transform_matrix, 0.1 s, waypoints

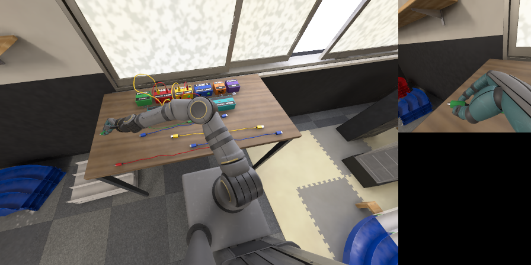R 449 525 71, -21 79 -58, 96 26 1, 2, tips 13 29 104, 13 50 105, 5 37 54. Base. Camera 7 145 625, 52 -11 -85, -21 -98 0
matrix: -0.160 0.964 -0.210 0.449 0.556 0.264 0.788 0.525 0.816 0.009 -0.578 0.071; gripper: 0.002; thumb: 0.013 0.029 0.104; index: 0.013 0.050 0.105; middle: 0.005 0.037 0.054
base: 0.000 0.000 0.000

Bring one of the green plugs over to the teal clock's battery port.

matrix: -0.506 0.756 -0.415 0.432 0.574 0.655 0.492 0.446 0.644 0.011 -0.765 0.091; gripper: 0.000; thumb: 0.015 0.043 0.099; index: 0.015 0.036 0.100; middle: 0.005 0.038 0.053
base: 0.000 -0.001 0.000
